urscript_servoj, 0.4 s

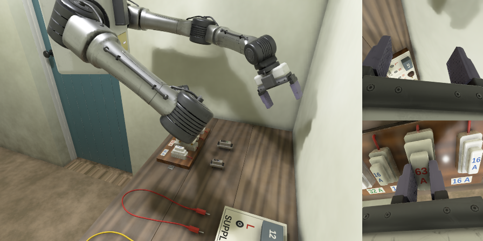R joints 58 27 -104 118 43 -85 -59, 331 -68 78, 14 -5 -99, -37 -93 0, 21. L joints 80 -8 -89 58 61 -58 -56, 641 -188 287, 46 -32 -83, 64 -52 56, 86. Torso joints 456. Base. Camera 324 -851 570, -1 88 -48, 100 1 -1
servoj([1.0050, 0.4689, -1.8152, 2.0625, 0.7501, -1.4823, -1.0283]) # right
rq_move(197) # right
servoj([1.4019, -0.1348, -1.5550, 1.0181, 1.0565, -1.0146, -0.9799]) # left
rq_move(21) # left
set_torso([0.456])
set_base([0.000, 0.000, 0.0000])

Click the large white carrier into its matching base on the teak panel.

servoj([0.9984, 0.4660, -1.8190, 2.0520, 0.7423, -1.4745, -1.0299]) # right
rq_move(254) # right
servoj([1.4019, -0.1341, -1.5551, 1.0192, 1.0563, -1.0148, -0.9796]) # left
